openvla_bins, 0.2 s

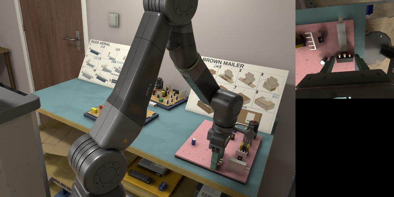R 247 219 845, -3 91 40, -54 32 -78, 65. Base. Camera 568, 3 -91 -41

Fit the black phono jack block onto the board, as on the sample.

128 128 128 129 128 128 135 128 128 128
